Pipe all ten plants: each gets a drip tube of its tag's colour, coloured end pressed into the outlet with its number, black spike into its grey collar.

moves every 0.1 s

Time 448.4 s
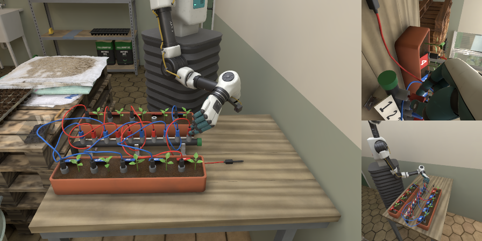C533 R512625424421562498503501400001t517535624i516557625m507546562r490543555l478542550e497597509

Rt503518493i503481492
R500497501t504520492i504479491
Rt503515495i503484494
R500496501t503518494i504480492
Rt503522492i504477490l500499501
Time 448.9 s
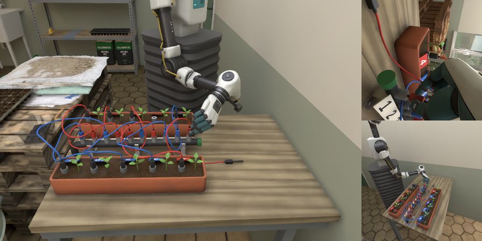C533 R512624424421562498503501400001t519536624i520558626m507546562r490543555l478542550e497597508

Rt502525490i503473487
Rt502527487i501469483
Rt503531485i504467482
Rt504531485
hold
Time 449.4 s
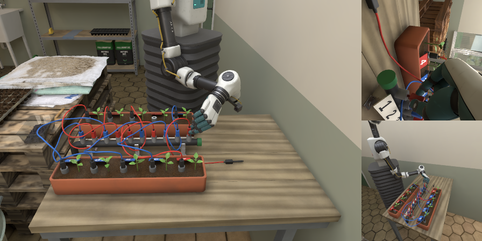C533 R512625424421562498503501400000t519536624i517557626m507546562r490543555l478541551e497597509

Rt502521492i503478490
R500498501500500498500t500505498i500495498
R500498501500499495500t500498500i499501500
R498497502501498488500t500496500i499503500
R496496501501497481500i499503500
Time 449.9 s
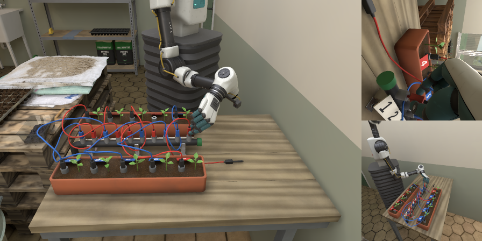C533 R512624424429571497505501400005t518533624i517560626m507546562r490543555l478541551e494598509

R495495501502497476500t500498500
R494495501502497473500m500499502r500499502l500499501
R494492500502496472500t498499500m500499505r500497503
R494490500502496472500t497499500m500499508r500499505l501498505
R494489500502496472500m499500505r500499504l501499504
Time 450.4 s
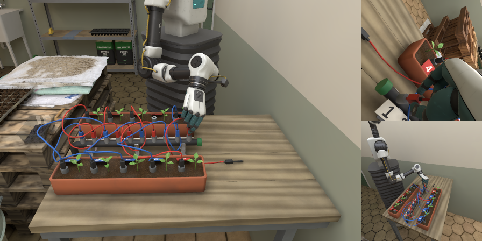C533 R510622424470595497513501401007t516531624i516562626m507544568r490541559l478540554e471597506

R495490501502496474500m499501504
R496491501502497478500m500500502r500500502l500500502
R498493501502498482500m500500502r500500502l501499502
R500496501502499490500m500500502l501499503
R502498501m500500502r500500502l500500502
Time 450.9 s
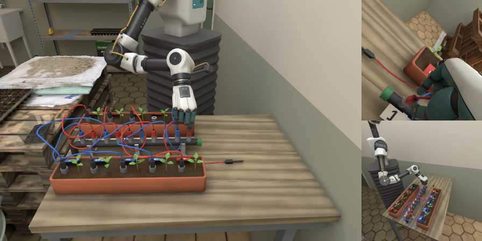C533 R509620424500600500517500401007t516531624i516562626m506544572r490541563l479539558e441582496

Rr500500502l500500502
Rm500500502
Rr500500502
Rm500499501
Rm500499501r500499501
R501500499
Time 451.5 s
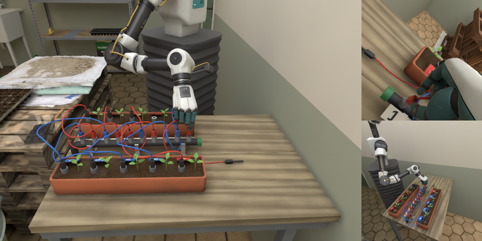C533 R510620424500600500517500401007t516531624i516562626m506544574r490541565l479539559e441582496

hold
R502499500
hold
Rt499502500i500496499
R501499501500503500500t499504500i500494500
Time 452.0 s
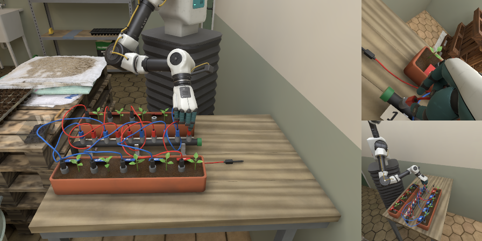C533 R510620424500600500517500401006t515531624i516561626m506543574r490540566l479539559e441582496

R501498501500508500500
R501498501500510500500t500504500
R500498501500510500500i500498499
R500499500500506500500t501509497i502489496m500500499r500500499l500501499
R501500500500503500500t500501499i500497499m499500500r500500501l500501500
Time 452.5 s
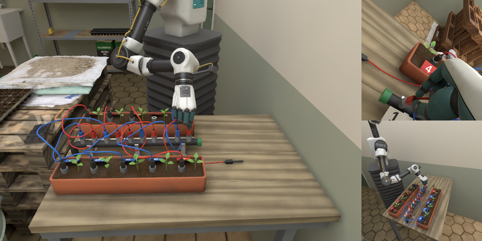C533 R509619424500600500503500400000t515537624i516554625m506543574r490540565l479539559e446586498

R501502500t501511496i502488496m500500498r500500499l500501499
R501502501t502523491i504478490m500500497r500500497l501500497
R501505502t504531485i506471483
R502508502t503530486i506472484m500500497r500500497l501501498
R501511502t502525489i504476488m500500497r500500497l501501498
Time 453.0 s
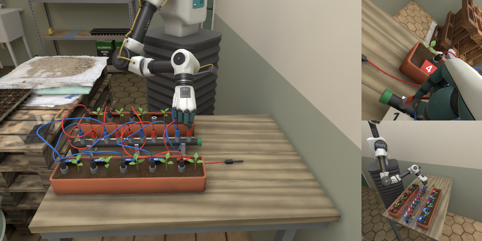C533 R510620424501600499502499400000t516538623i517552624m506543571r491540562l479540556e448587500

R500513502t501516494i503484493m500500497l500500498
R499516503t500513496i502487495m500500497r500500497l500500498
R499519503t500511497i502489496m500500497r500500497l500500498
R499517503t500510497i502490496m500500497l500501498
R499518504t500508497i501492497m500500497r499501498l500501498
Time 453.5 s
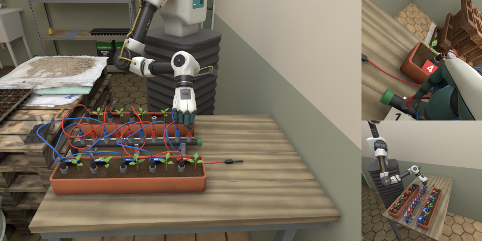C533 R510622424501600497502497400000t516538624i517552625m506544566r491540558l479540553e448588501

Rt500507498i501493498
Rt500509497i502491497m500501498l500501499
Rt501515495i503485494r500502499
Rt501517494i503484493
hold
Rt499513495i500488495m500500501r500500501l500500501
